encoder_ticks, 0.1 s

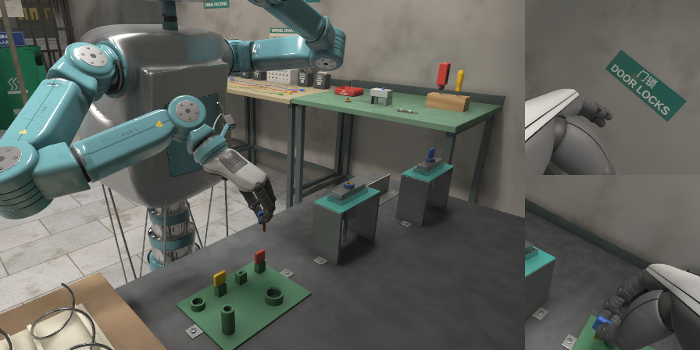R joints 52 55 -53 134 31 -81 86, 476 -184 943, 15 30 -94, 97 -24 8, 1, tips 16 38 124, 23 54 125, 8 53 126. L joints 100 16 -55 120 21 -92 145, 504 -39 1358, 56 -83 -7, -83 -55 -8, 96, tips 15 12 123, 21 -106 124, 4 -106 125. Torso joints 281. Camera 824 -695 1269, -52 77 -37, 83 56 -1
2645,2673,1443,3578,2399,1125,3032,1,16,38,124,23,54,125,8,53,126,3190,2226,1417,3416,2285,1006,3701,96,15,12,123,21,-106,124,4,-106,125,281

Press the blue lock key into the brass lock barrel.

2726,2556,1436,3533,2416,1025,3023,0,18,63,113,21,42,120,5,41,119,3190,2227,1417,3417,2284,1007,3701,96,15,12,123,21,-106,124,4,-106,125,281
